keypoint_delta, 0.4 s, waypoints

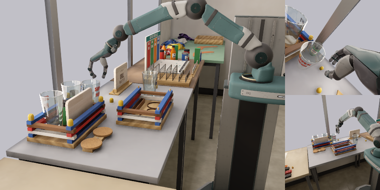R -213 353 1337, 1 100 0, -98 1 20, 31, tips 15 24 124, 24 70 125, 7 70 125. Base. Camera 1312, 0 32 95, 100 -1 0

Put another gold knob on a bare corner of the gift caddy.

R457556527501501497493500501t500500500i500500500m500500500 B500500500
